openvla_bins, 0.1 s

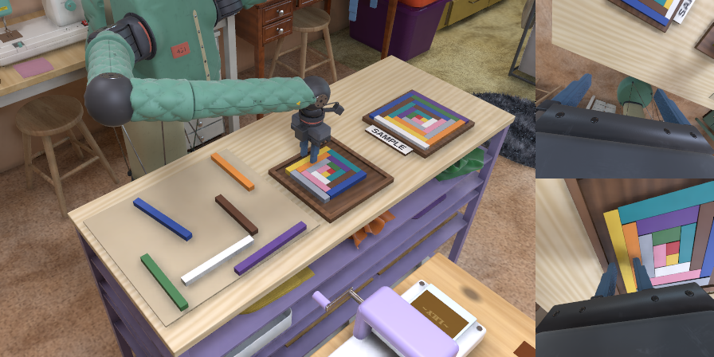R 116 -66 1477, 0 74 67, 64 52 -57, 29. L 294 -519 1600, 0 74 67, -64 52 -57, 110. Camera 983, 0 -74 -67

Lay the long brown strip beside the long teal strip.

128 126 125 128 129 129 68 128 128 128 128 128 128 255
